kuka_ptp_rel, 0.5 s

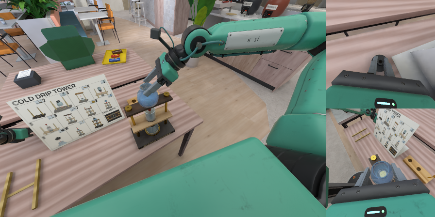R joints 125 54 -109 130 -62 40 -10, 453 -75 1103, 16 70 -70, 98 -22 1, 64. L joints 76 74 -102 81 -69 20 -27, 674 566 795, 69 -21 -70, -29 -96 0, 19. Torso joints 575. Base. Camera 128 -23 1361, 61 -21 -77, -33 -94 0

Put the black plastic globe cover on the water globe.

R: PTP_REL {A1 5.40, A2 2.95, A3 -3.35, A4 -4.93, A5 -2.54, A6 2.67, A7 7.16}
L: PTP_REL {A1 7.94, A2 9.48, A3 3.73, A4 8.25, A5 -1.87, A6 12.45, A7 -0.69}
L: GRIP(0.0)
